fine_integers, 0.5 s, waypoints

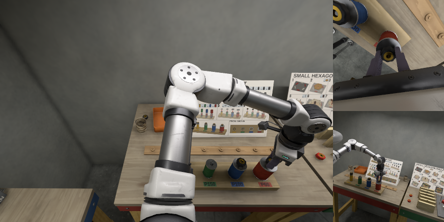R 539 -394 129, 0 0 -100, 82 -57 0, 29. Base. Head 0 41. Camera 254 0 632, 75 0 -66, 0 -100 0
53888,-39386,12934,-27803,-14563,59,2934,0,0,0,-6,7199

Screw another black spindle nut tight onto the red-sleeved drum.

53779,-39384,12934,-30061,-9030,37,0,6,-7,0,-17,7201
